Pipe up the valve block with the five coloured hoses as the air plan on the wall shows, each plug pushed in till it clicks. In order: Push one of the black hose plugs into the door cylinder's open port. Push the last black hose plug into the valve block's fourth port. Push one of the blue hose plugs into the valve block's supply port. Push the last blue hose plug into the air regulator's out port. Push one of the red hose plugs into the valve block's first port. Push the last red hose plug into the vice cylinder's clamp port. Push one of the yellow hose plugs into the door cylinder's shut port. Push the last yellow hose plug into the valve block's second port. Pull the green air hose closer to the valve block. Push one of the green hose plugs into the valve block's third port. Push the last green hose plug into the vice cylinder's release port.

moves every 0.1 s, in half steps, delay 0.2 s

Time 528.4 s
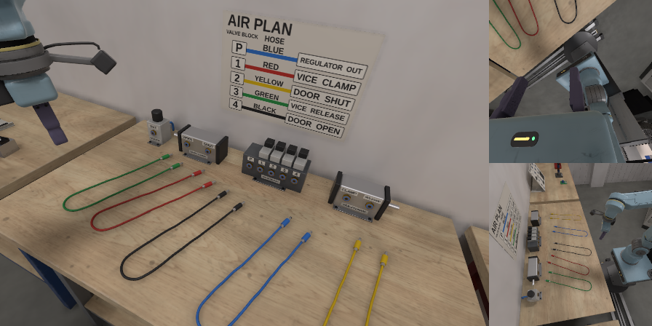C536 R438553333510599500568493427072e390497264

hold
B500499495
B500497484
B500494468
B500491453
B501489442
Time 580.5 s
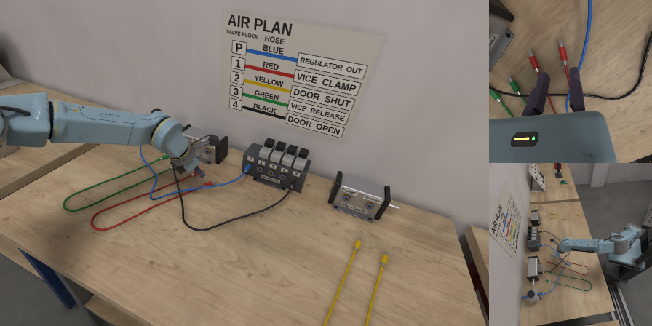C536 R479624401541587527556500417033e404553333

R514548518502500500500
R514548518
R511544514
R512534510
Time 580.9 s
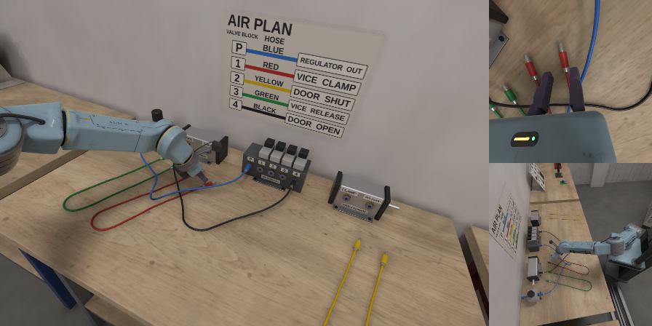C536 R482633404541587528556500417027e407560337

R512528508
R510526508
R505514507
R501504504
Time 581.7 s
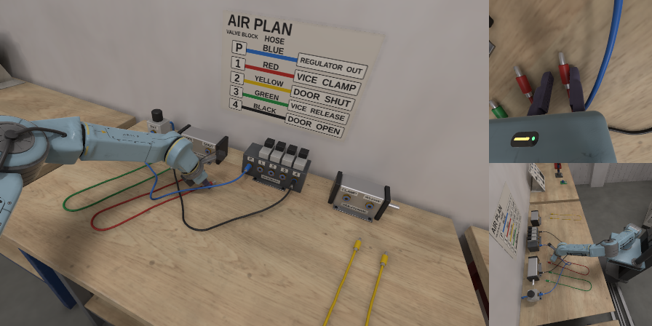C536 R484640407541587528556500417027e410565339

hold
hold
hold
hold
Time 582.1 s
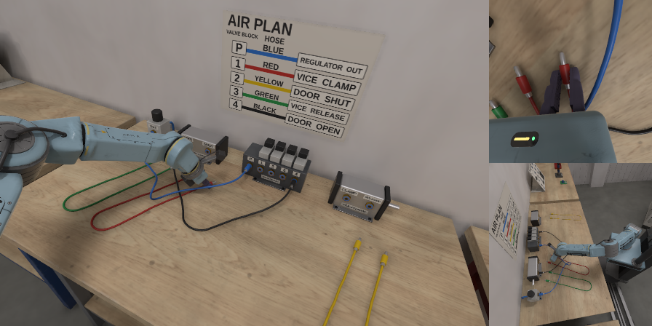C536 R484640407541587528556500417013e410565339

R502496500
R508478500500498500500
R516458499500496500500
R528436498500490498500
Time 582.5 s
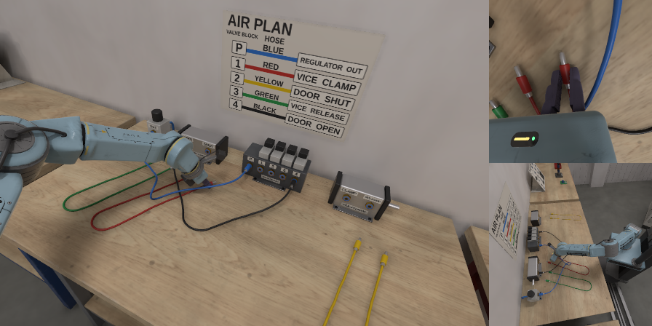C536 R485638407541587528556500417013e410564339

R540426498498484498500
R556438495498476498500
R566460493498470498500
R569478490498466498500
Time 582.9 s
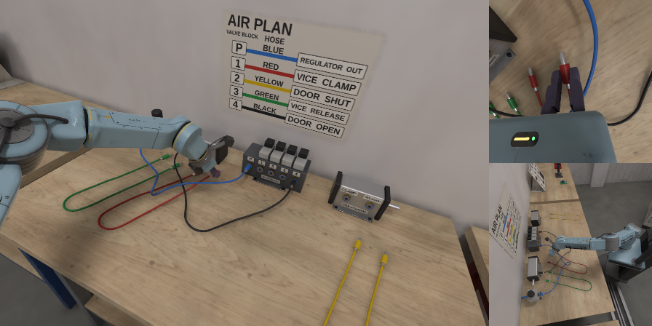C536 R493625406539586532566499425013e418555336

R566490491498464500500
R566496491498464500500
R564500491498466498500
R563516500500472498500
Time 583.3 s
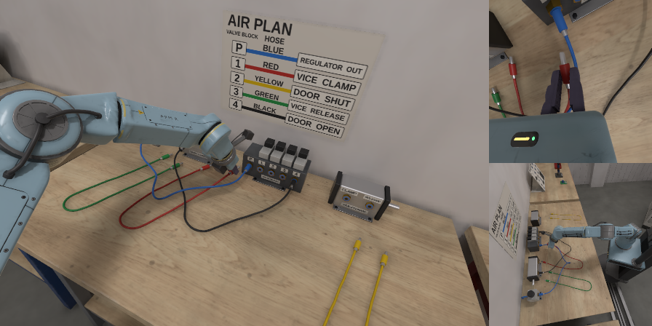C536 R508622404530587540583497444013e436550333

R559534509500478498500
R543542512500486500500
R525534511
R509518506500500500500
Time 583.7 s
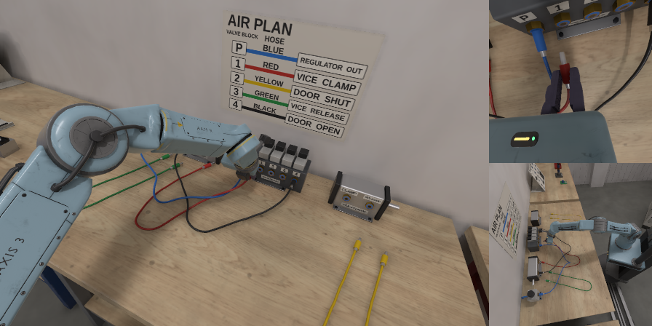C536 R520627405524587544591496459013e450555332

hold
hold
hold
hold
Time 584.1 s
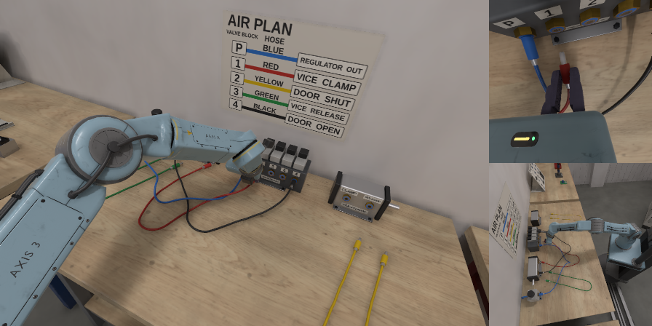C536 R521630406524587544591496459013e452557333

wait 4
R507498513
R511498524
R513500526
R511498522
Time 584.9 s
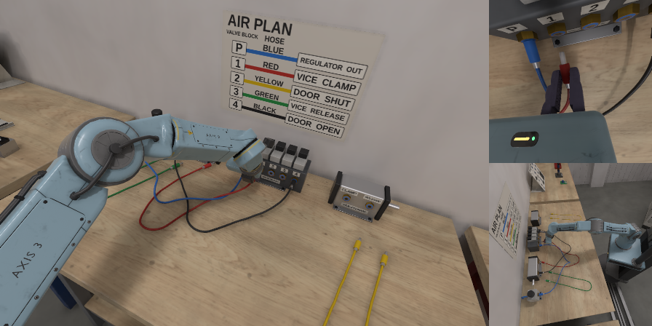C536 R522629409524587544591496459013e453560334

R508498519
R507500515
R507500515
R508500519
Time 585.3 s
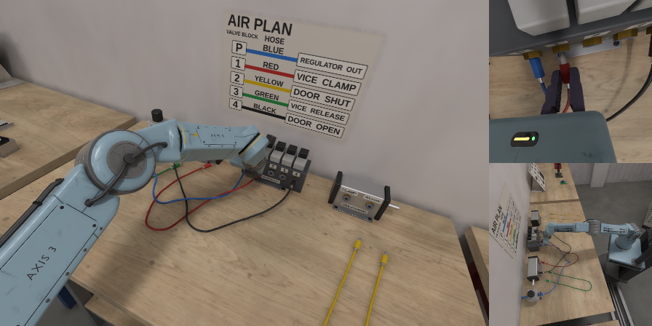C536 R524629413524587544591496459013e456565335

R509500523
R509500523
R508500521
R504500511
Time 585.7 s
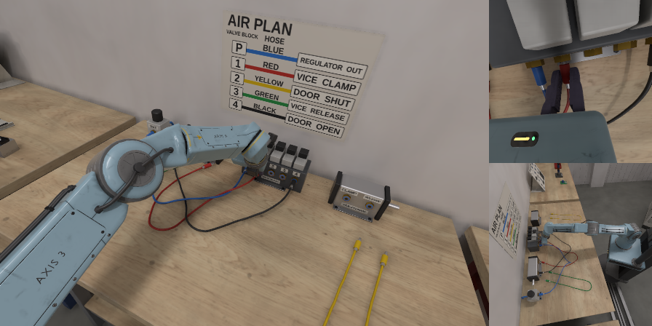C536 R526629416523587543591496459013e460570335

R504500509
R501500504
R498500500
R497500496
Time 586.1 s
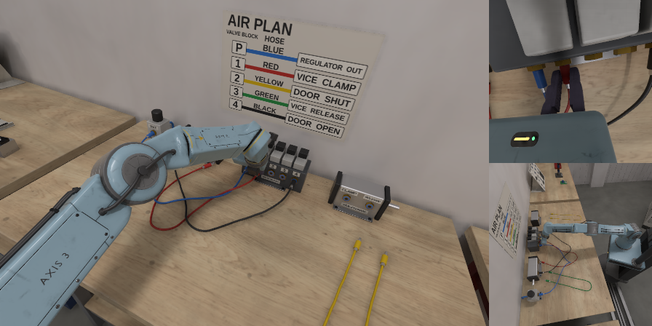C536 R526629416523587543591496459013e459570335

hold
hold
R499500496498500500514
R499500496498500500509
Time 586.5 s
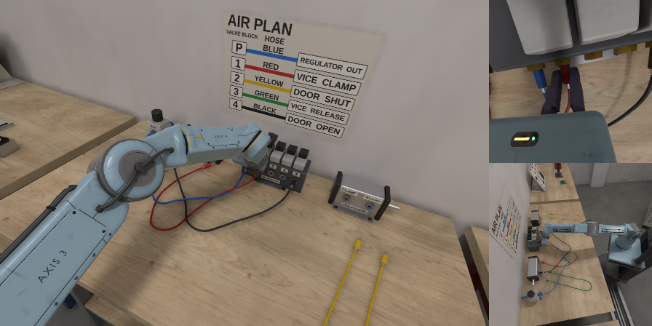C536 R526629416524586544591496459013e459569335

R500498498
R502496498
R498480490
R491462484
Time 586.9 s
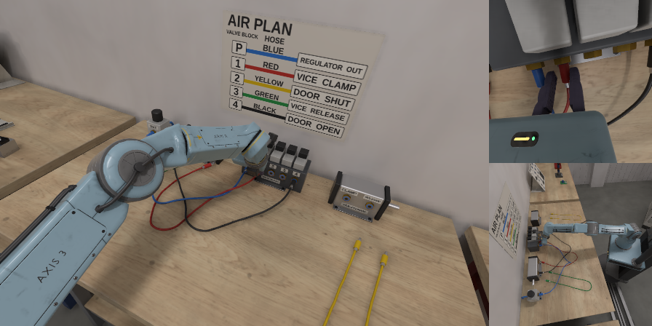C536 R526629415524587544591496459022e459568335

R472446481502502500500
R454448485504504499512
R429468502507508496500
R415494523509514496500
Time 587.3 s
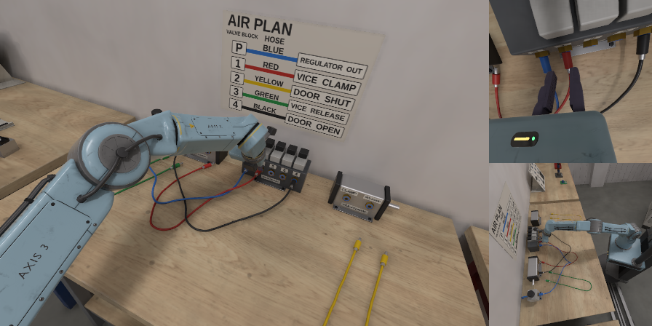C536 R520619412525586545590496457022e451557333

R405506533509516496500
R405506533509516496500
R403510534510516498500
R405518533510514498500
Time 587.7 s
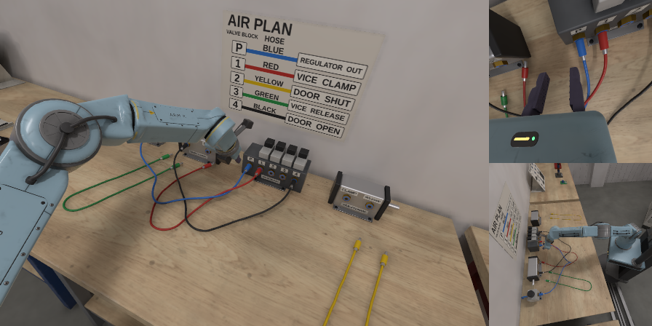C536 R500619417532582548585497447034e431554335

R416526529509512496500
R423532525507510496500
R443532520505508497500
R464524513504506497500
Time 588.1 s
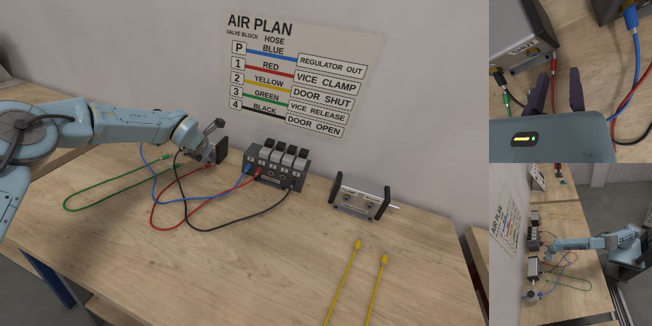C536 R481624424538578549579499439034e414559338

R481514508
hold
hold
hold
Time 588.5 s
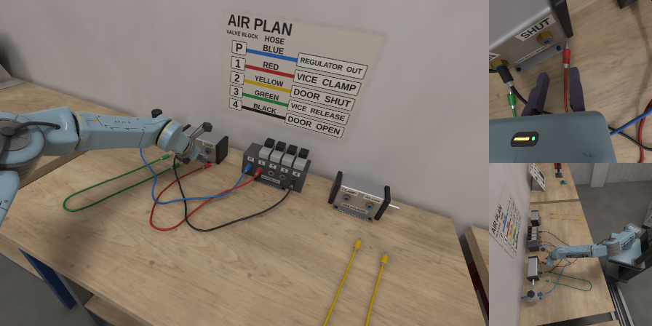C536 R476628426541577549578499437034e409563339

hold
R500508502500508502493
R504516507500518502500
R504526511500524500500
R505530513502528500500
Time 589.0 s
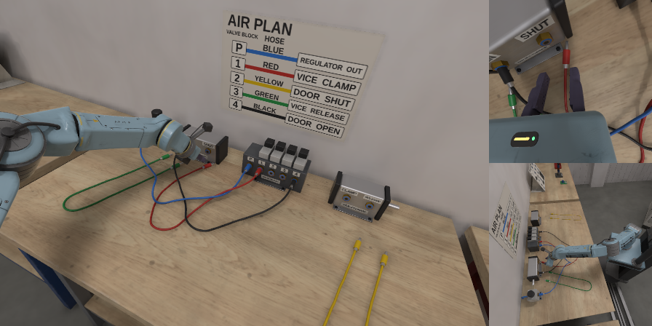C536 R477629426542577548575500434030e409567340

R507532513502522500500
R513534514500514500500
R517532513
R517530513500502500500
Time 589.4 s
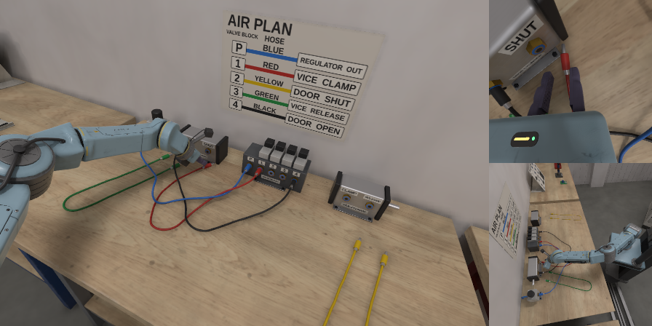C536 R478635429550577540562501422027e409580343

R508516509
R501504504
R496498503
hold
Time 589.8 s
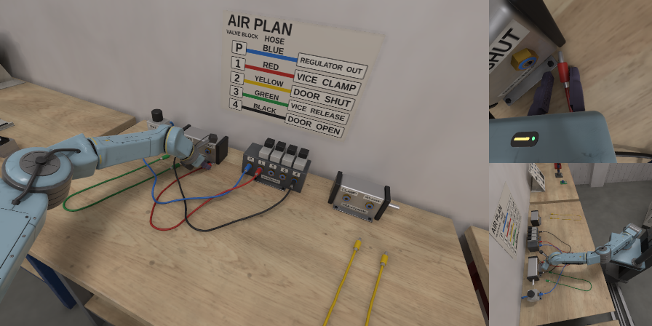C536 R481640431551577539560500420027e412584344

hold
R500500500500500500473
hold
hold
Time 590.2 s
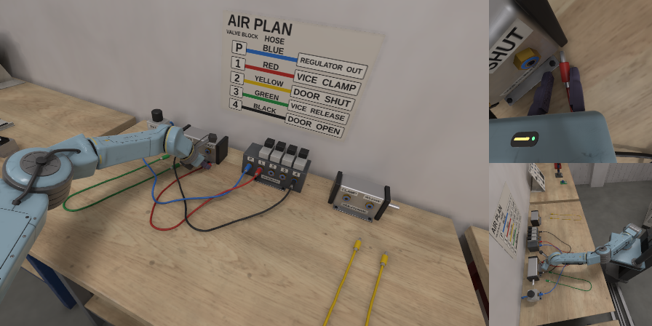C536 R481640431551577539561501420027e412584344

hold
hold
hold
R500498498
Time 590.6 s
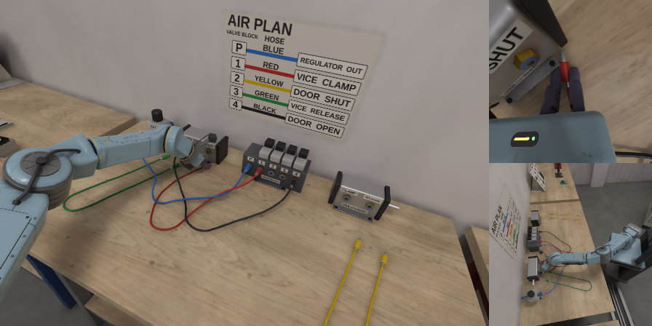C536 R481640431551577539561500420013e412584344

R487486488
R477468476500500498500
R489444464497498496500
R515430454495494495500
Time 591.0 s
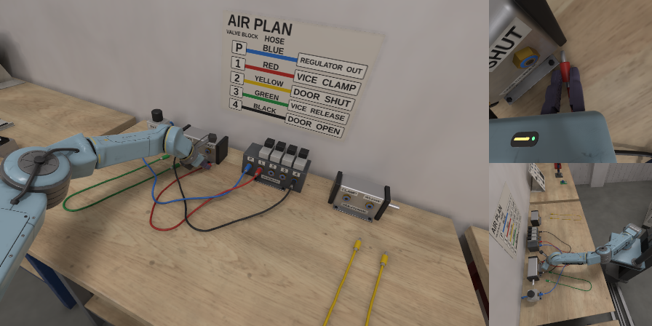C536 R479638430551577539561501420013e408580343

R542426447495492493500
R560436445492490491500
R582460449490488490500
R598482452490488490500
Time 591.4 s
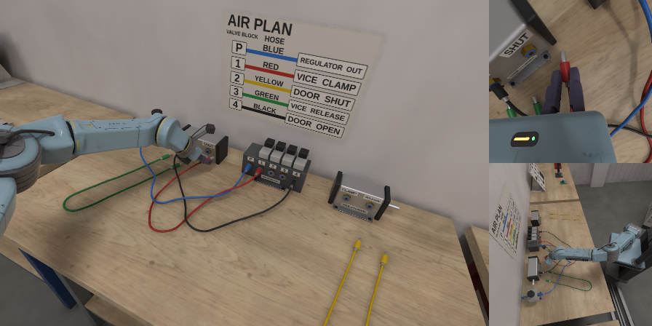C536 R484623420552576539564495424013e406565339

R604496457492488489500e573466496
R604496457492488489500
R604496457492488489500
R606498458490486490500
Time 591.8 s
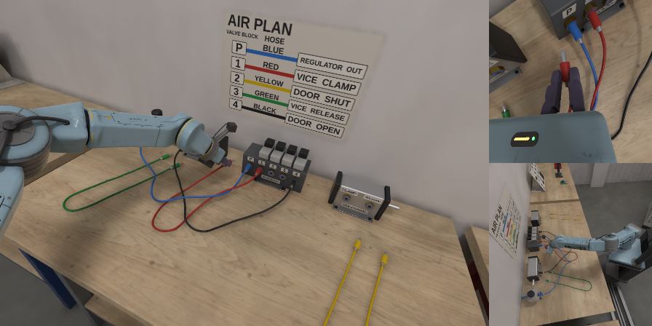C536 R505619409555574539570485431013e421557337

R604498459492486489500
R602498459492488489500
R602496459492488489500
R604496457492486489500
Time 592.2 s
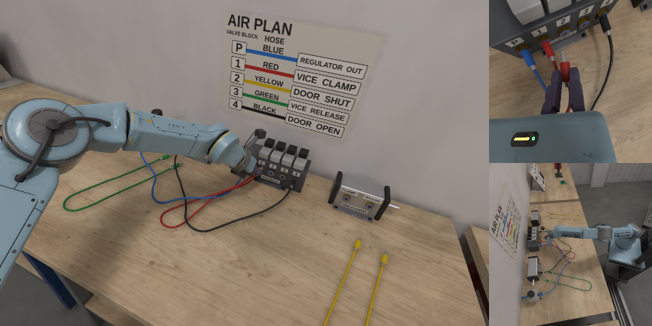C536 R528619400557572540575474439013e439554334

R606496457492486489500
R604498459492486489500
R602498459492486489500
R606498457492486489500
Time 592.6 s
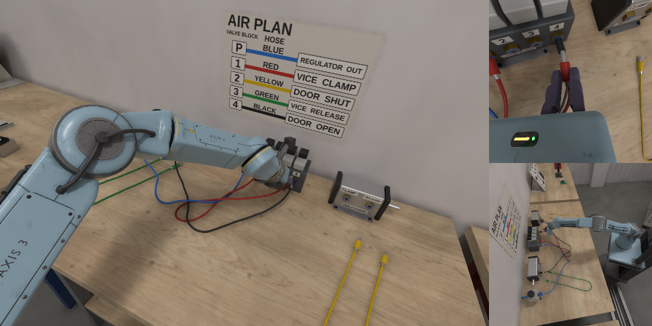C536 R550618391559570541578464449013e459553329

R604498459492488489500
R600506462492488489500
R587526475492490491500
R575544485495492493500
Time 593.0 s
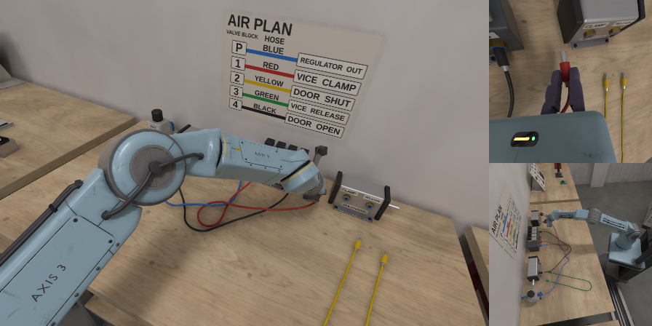C536 R573618382560568542579455459013e477559322

R547550499
R525540503
R509524506
hold
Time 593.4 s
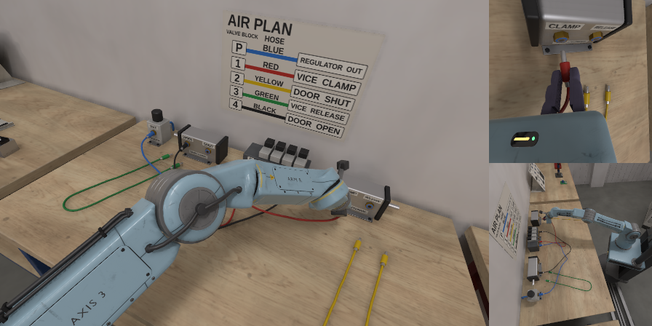C536 R587627379561567543579450464013e488572319

hold
hold
hold
hold
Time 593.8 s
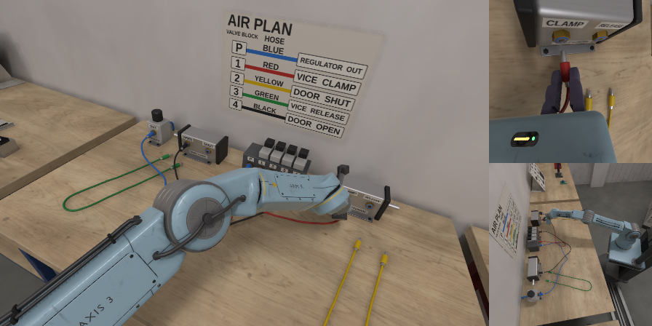C536 R587629380561567543579450464013e488573319

R505498507
R509496515
R507498517
R505498513
R506500511
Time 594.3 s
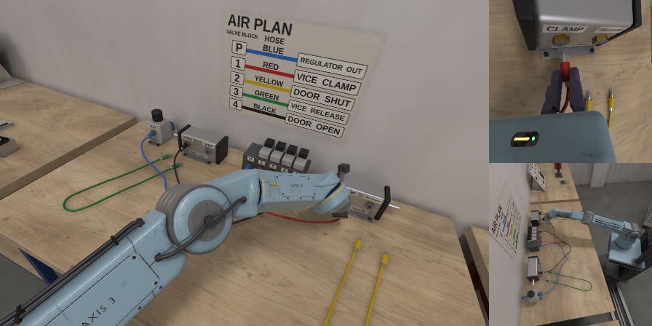C536 R589628382561567543579451464013e489577320

R507500513
R507500515
R507500517
R508500521
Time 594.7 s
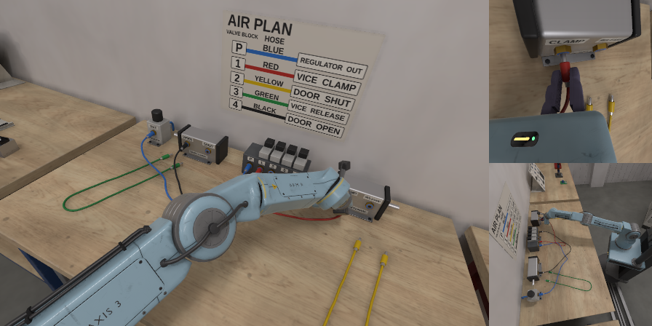C536 R590628384561567543579450464013e491582319

R508502519
R505502517
hold
R502502508
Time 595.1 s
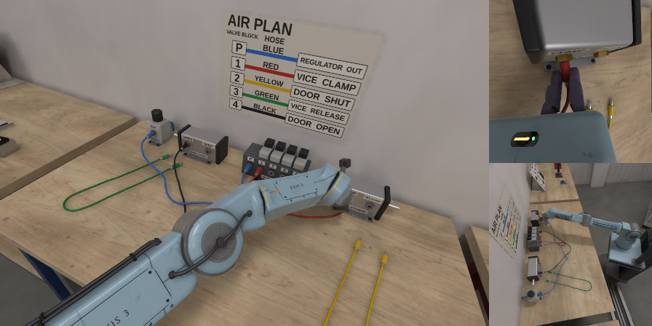C536 R591628386561568542579451465013e495588317

R501500504
R498500500
R497500496
R497500496500498500500
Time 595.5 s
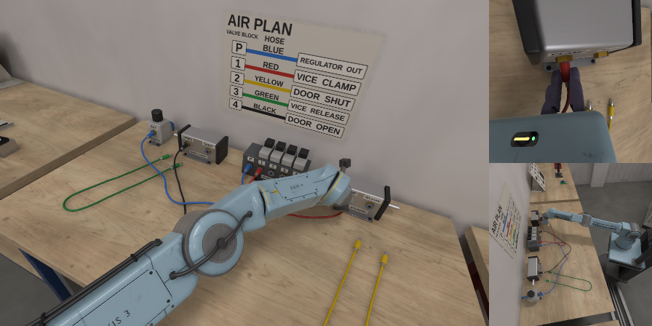C536 R591628387561567542579450464013e493586318

hold
hold
R497500496498500500515
R497500495498500500509
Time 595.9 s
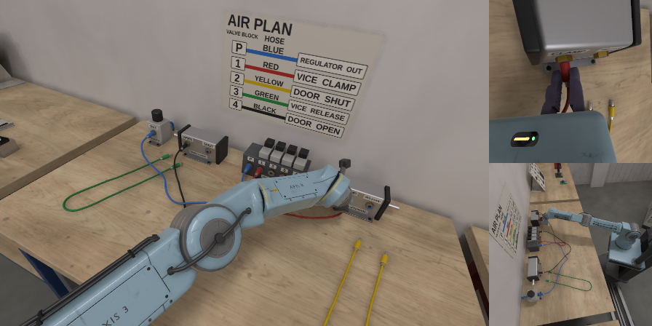C536 R591628386561566543579450464013e493585318

R499498496
R500496498
R492484491
R482464483
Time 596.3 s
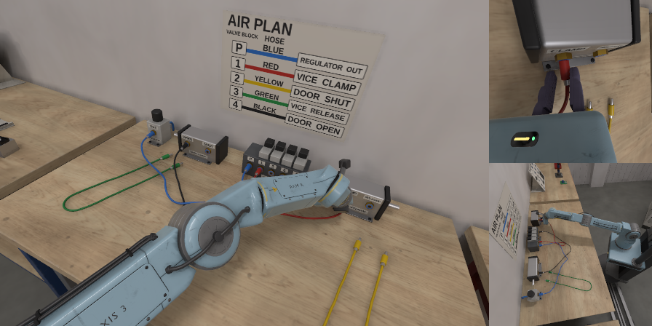C536 R591628386561567542579450464022e493584318

R473450469503502504500
R474452452502504510512
R485472444504508520500
R500496441507512527500e516458466
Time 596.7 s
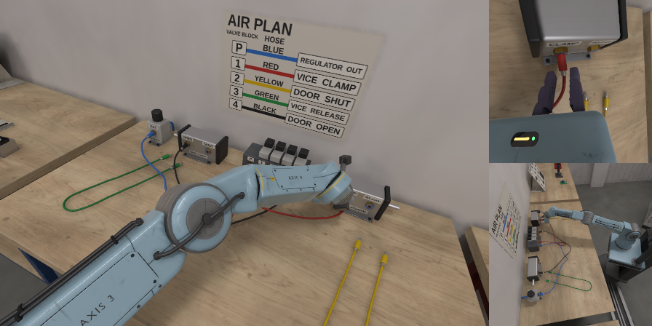C536 R586620381560567543580452463022e486567319

R510510439508514529500e529476462
R512508438508516529500
R510514439508514531500
R510522437508514531500
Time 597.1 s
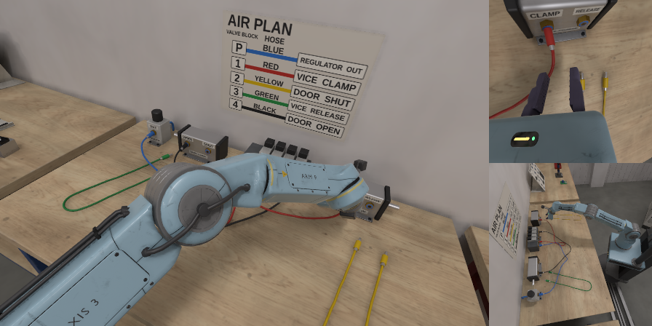C536 R586619368550576542583470454034e490560312

R511528435508514529500
R511532441507514525500
R507530452506510519500
R504522467505506513500
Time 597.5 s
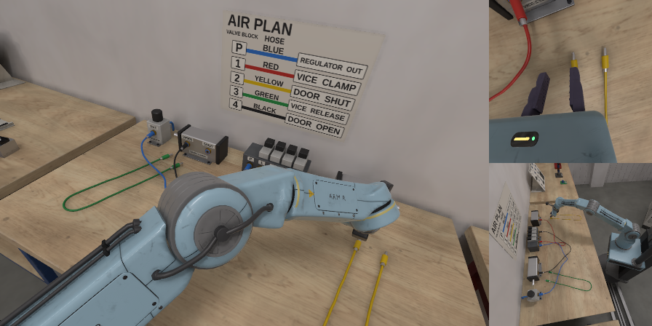C536 R589624354537583542582491444034e497560304

R503510485
hold
hold
hold
